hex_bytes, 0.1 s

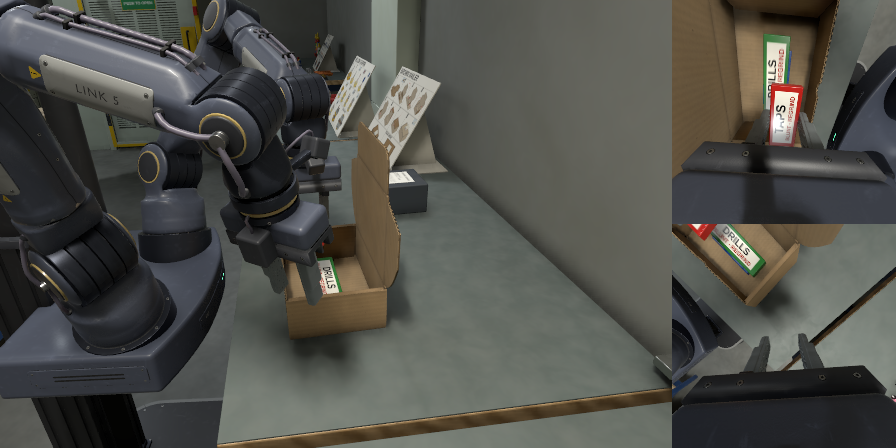R -58 299 450, 14 97 22, 85 0 -52, 41. L -58 346 707, 0 100 0, -99 0 -15, 39. Base. Camera 462, -1 43 90, 100 3 0

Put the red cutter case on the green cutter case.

800800800800800800A1B85D7D284C800800800BB0800800800
